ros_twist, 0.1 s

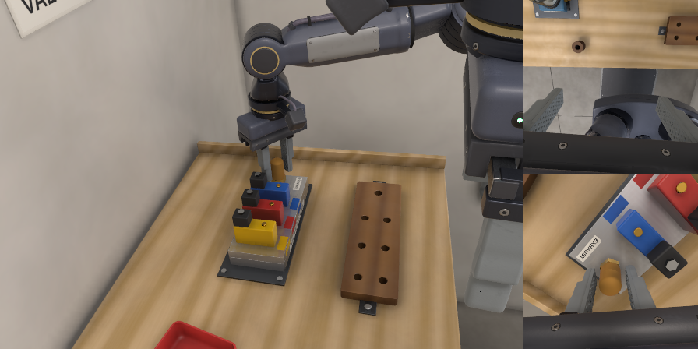R 639 -184 67, 0 -1 -100, 63 78 0, 34. L 358 178 329, 0 0 -100, 0 -100 0, 110. Base. Camera 404 423 540, 32 -74 -60, -94 -33 -10

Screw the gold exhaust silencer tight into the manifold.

right_twist: {linear: {x: -0.004, y: 0.000, z: 0.003}, angular: {x: 0.00, y: 0.01, z: 1.48}}
right_gripper: {position: 0.034}
left_twist: {linear: {x: 0.000, y: 0.000, z: 0.000}, angular: {x: 0.00, y: 0.00, z: 0.00}}
left_gripper: {position: 0.110}
cmd_vel: {linear: {x: 0.000, y: 0.000}, angular: {z: 0.00}}
